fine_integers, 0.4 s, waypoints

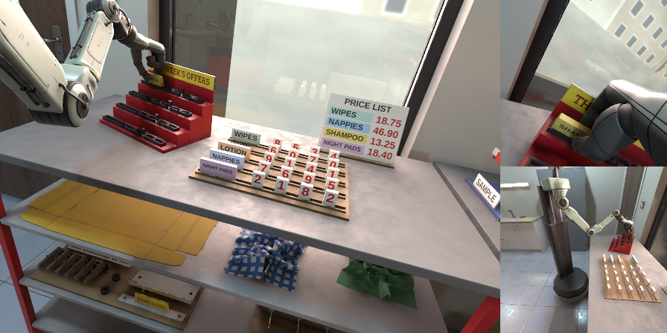R 529 553 1010, 21 12 -97, 93 29 24, 6, tips 20 38 149, 21 72 149, 8 53 78, -13 50 69. Base. Camera 173 -541 1269, 55 70 -46, 82 -56 14
52948,55255,101018,17890,24362,3385,569,1956,3806,14885,2122,7222,14941,815,5349,7793,-1349,5039,6906,0,0,0

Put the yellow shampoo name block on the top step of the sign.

52970,54727,103656,17935,24279,3391,949,1978,3730,14883,2022,7941,15029,811,5353,7788,-1347,5042,6897,10,0,-8
